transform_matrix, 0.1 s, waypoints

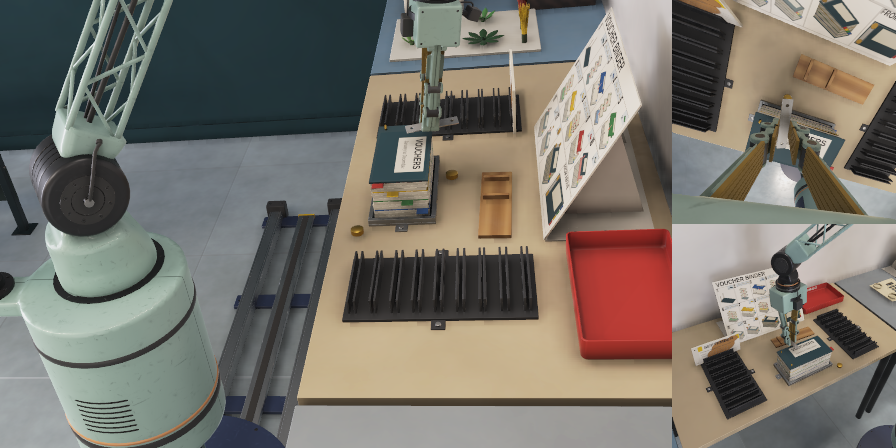R 410 -550 146, -4 12 -99, -98 -19 2, 19. Camera -1107 -678 942, 81 19 -56, 13 -98 -13
matrix: 0.183 -0.982 -0.042 0.410 -0.976 -0.187 0.116 -0.550 -0.122 0.019 -0.992 0.146; gripper: 0.019

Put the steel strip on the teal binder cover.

matrix: 0.082 -0.997 -0.012 0.446 -0.983 -0.083 0.166 -0.524 -0.167 -0.002 -0.986 0.139; gripper: 0.000
